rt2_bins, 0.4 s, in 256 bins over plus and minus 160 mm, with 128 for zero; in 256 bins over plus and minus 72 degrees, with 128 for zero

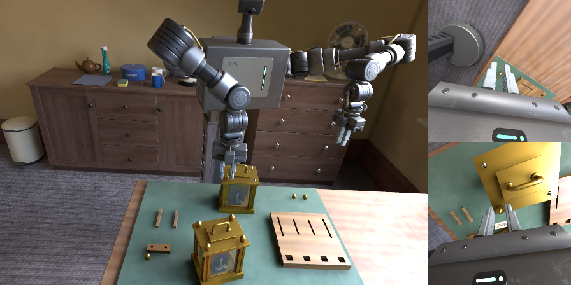R 460 -147 179, 0 0 -100, 29 96 0, 24. L 380 341 238, 0 0 -100, 99 17 0, 14. Base. Camera 1220 -406 765, -84 22 -50, 22 97 7

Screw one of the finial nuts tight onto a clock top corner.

0 128 128 128 128 128 134 255 128 128 128 128 128 128 222 128 128 128
